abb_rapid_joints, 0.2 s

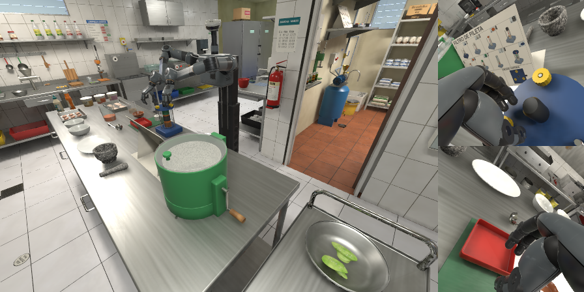R joints 97 88 -121 123 43 -44 90, 573 -291 193, -1 1 -100, 99 -17 -1, 45, tips 17 16 124, 26 77 125, 6 77 124, -13 40 66. L joints 91 40 -90 108 63 -95 127, 570 15 239, -1 0 -100, -79 -62 1, 35, tips 18 -22 123, 26 -73 125, 6 -73 124, -13 -40 66. Torso joints 789. Base. Camera 1233 1224 656, -60 -62 -51, -70 71 -3
T_ROB_R: MoveAbsJ [96.5,87.7,-121.1,123.0,42.9,-43.6,90.2], vmax, fine, tool0;
T_ROB_R: g_MoveTo 44.5;
T_ROB_R: Set_thumb [16.9,16.0,123.6];
T_ROB_R: Set_index [26.3,77.0,124.6];
T_ROB_R: Set_middle [5.6,77.1,124.3];
T_ROB_R: Set_ring [-13.1,40.2,66.2];
T_ROB_L: MoveAbsJ [91.4,39.6,-90.0,108.4,62.8,-94.8,127.2], vmax, fine, tool0;
T_ROB_L: g_MoveTo 34.5;
T_ROB_L: Set_thumb [17.7,-21.7,123.5];
T_ROB_L: Set_index [25.9,-72.6,124.6];
T_ROB_L: Set_middle [5.6,-72.9,124.1];
T_ROB_L: Set_ring [-13.1,-40.1,66.3];
Set_torso [789.4];
Set_base [0.0,0.0,0.0];

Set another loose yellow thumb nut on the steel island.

T_ROB_R: g_MoveTo 44.7;
T_ROB_R: Set_thumb [17.0,15.4,123.6];
T_ROB_R: Set_index [26.3,77.1,124.6];
T_ROB_R: Set_ring [-13.4,40.1,65.9];
T_ROB_L: MoveAbsJ [90.8,42.5,-89.9,112.9,62.2,-95.6,128.6], vmax, fine, tool0;
T_ROB_L: g_MoveTo 35.2;
T_ROB_L: Set_thumb [16.8,-21.6,123.5];
T_ROB_L: Set_index [25.9,-72.7,124.8];
T_ROB_L: Set_middle [5.6,-73.1,124.2];
T_ROB_L: Set_ring [-13.1,-40.1,66.4];
Set_base [-0.1,0.0,0.0];
